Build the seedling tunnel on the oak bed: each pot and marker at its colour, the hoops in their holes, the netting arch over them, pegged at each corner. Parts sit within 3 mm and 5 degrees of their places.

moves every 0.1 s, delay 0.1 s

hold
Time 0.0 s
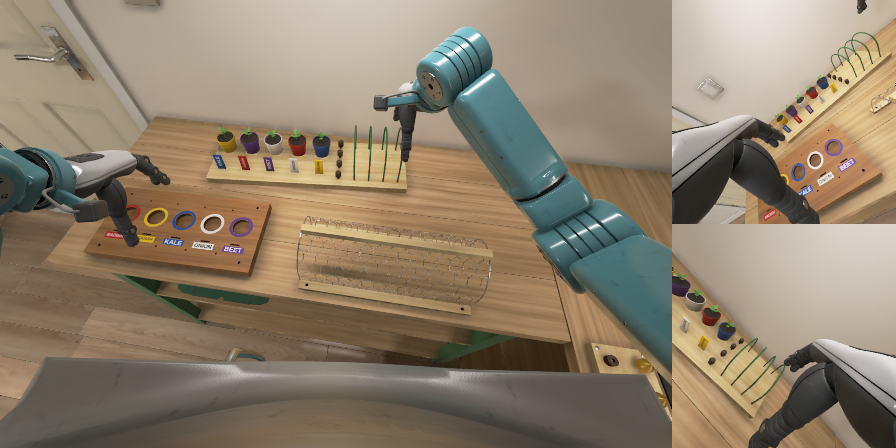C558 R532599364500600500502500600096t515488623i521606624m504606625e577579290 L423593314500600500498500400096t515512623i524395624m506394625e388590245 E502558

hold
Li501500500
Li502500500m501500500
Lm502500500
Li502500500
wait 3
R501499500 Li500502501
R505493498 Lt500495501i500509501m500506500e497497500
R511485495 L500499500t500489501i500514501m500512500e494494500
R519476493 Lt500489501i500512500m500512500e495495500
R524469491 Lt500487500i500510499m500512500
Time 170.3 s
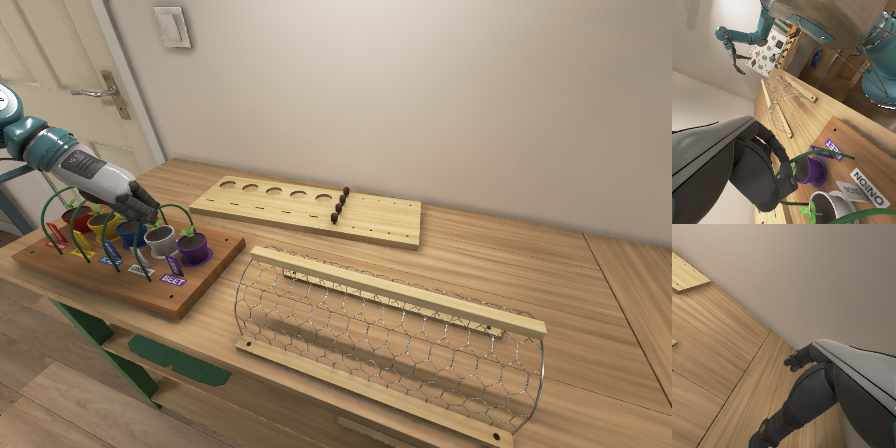C537 R610545275500600500545500589096t515488623i521606624m504606625e625549211 L420572344518594529405509530000t518462606i520448608m507455563e371536273 E527537

L500501500t501498499i500502499
L500501500500500499500t501500500i500501500
Lt500501500i500499500
Lt500502500i500498500
Lt500503500i500497500
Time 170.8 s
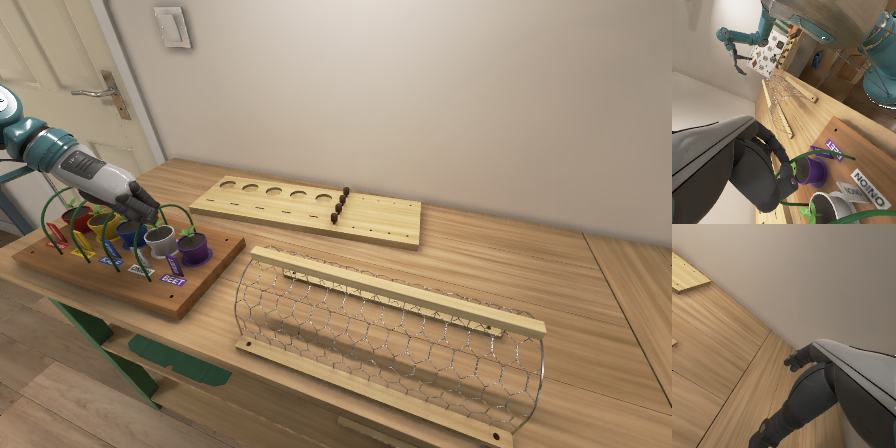C537 R610545275500600500545500589096t515488623i521606624m504606625e624549211 L420572344519594529405510530000t518463606i520448608m507455563e371536273 E527537

Lt500504500i500497500
Lt500507500i499491500m500501504
Lt500505501m500501506
Lt500502501
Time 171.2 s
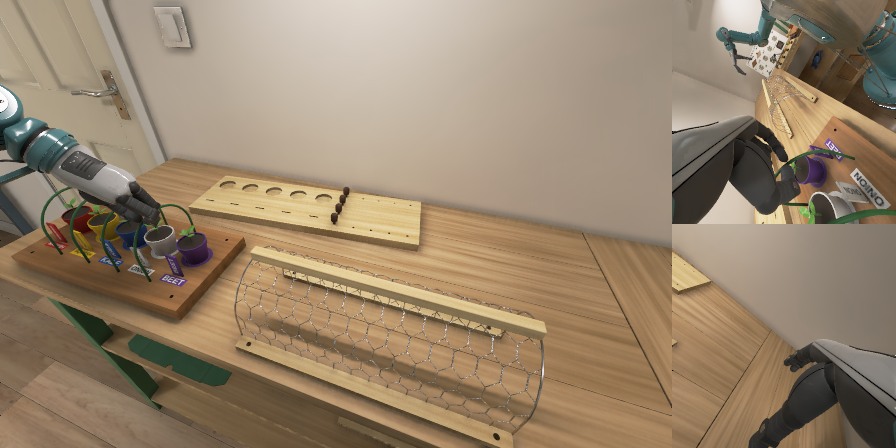C537 R610545275500600500545500589096t515488623i521606624m504606625e624549211 L420572344519594529405510530005t518468606i519442608m507456565e371536273 E527537

Li499498500m500500506
L500496500t500499500m500500506
L500491500
L500484500
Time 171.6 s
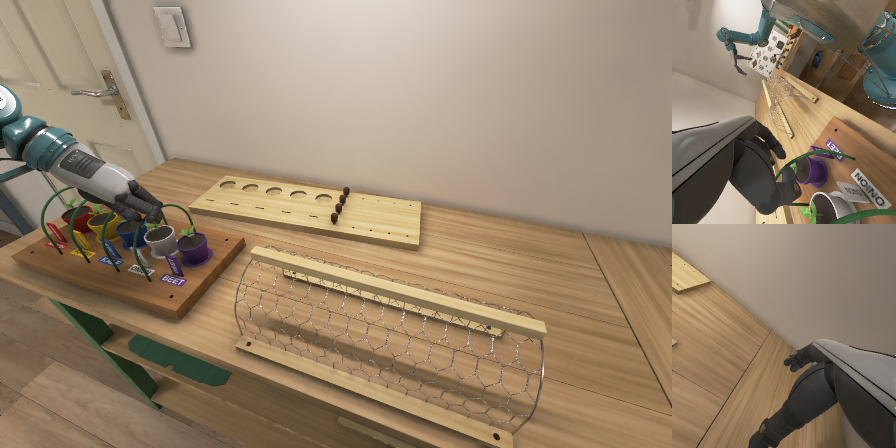C537 R610545275500600500545500589096t515488623i521606624m504606625e625549211 L420571344519594529405510530007t518469607i518438608m507456572e371536273 E527537

L500478500
L500478500
L500483500
L500490500
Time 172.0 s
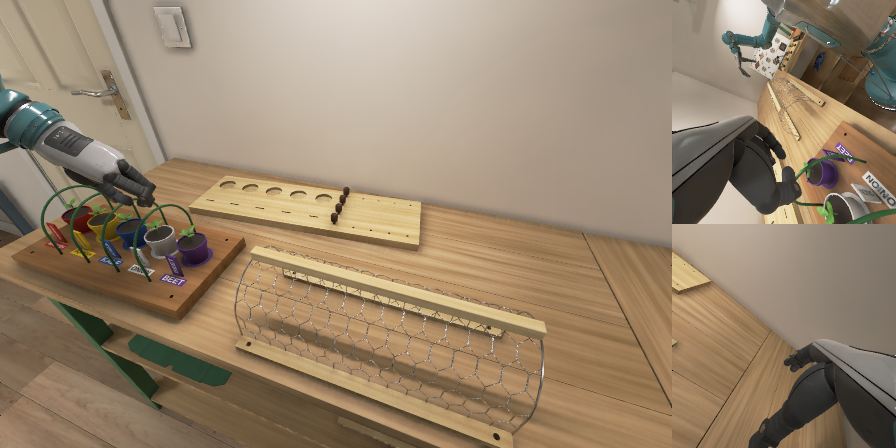C537 R610545275500600500545500589096t515488623i521606624m504606625e624549211 L420563344519594529405510530007t518469607i518438608m507456574e372536275 E527537

L500496500
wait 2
L500500500
Lt500503504i499495506m499500505
Lt500514513i499482515m498496522
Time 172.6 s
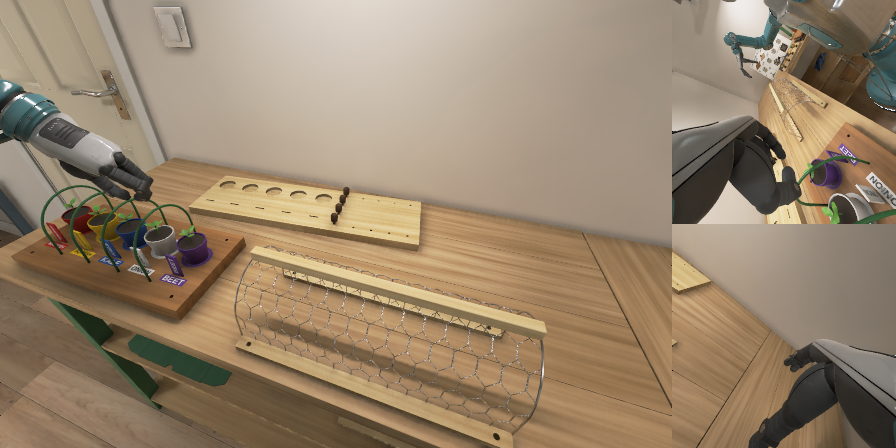C537 R610545275500600500545500589096t515488623i521606624m504606625e624549211 L420561344519594529405510530007t518469607i518438608m507456574e372536275 E527537

Lt501531518i500466517m498474544
Lt500535513i505464509m499452544
Lt498527505i503477501m501442529
Lt497516499i505489499m501462511
